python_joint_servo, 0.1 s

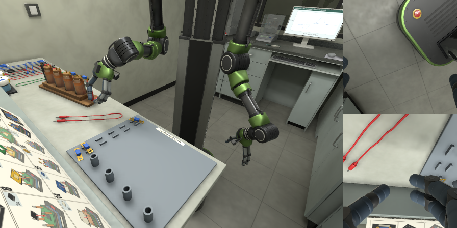R joints -4 -21 125 -49 -82 -71, 434 -304 975, 53 -13 -84, 12 99 -7, 25, tips 0 -22 146, 12 21 147, -12 20 147. L joints 46 -12 69 -1 -106 0, 166 316 674, -11 -10 -99, -69 -71 15, 126, tips 0 75 145, 12 -74 147, -12 -74 147. Torso joints 733. Base. Camera 915 192 1337, -79 -26 -56, -35 93 6
right.servo_j([-0.061, -0.363, 2.177, -0.863, -1.439, -1.240])
right.gripper.move(0.025)
right.move_thumb(0.000, -0.022, 0.146)
right.move_index(0.012, 0.021, 0.147)
right.move_middle(-0.012, 0.020, 0.147)
left.servo_j([0.806, -0.202, 1.207, -0.018, -1.850, -0.006])
left.gripper.move(0.126)
left.move_thumb(0.000, 0.075, 0.145)
left.move_index(0.012, -0.074, 0.147)
left.move_middle(-0.012, -0.074, 0.147)
torso.move(0.733)
base.move(0.000, 0.000, 0.000)

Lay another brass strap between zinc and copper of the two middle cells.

right.servo_j([-0.139, -0.411, 2.196, -0.830, -1.255, -1.625])
right.move_thumb(0.000, -0.021, 0.146)
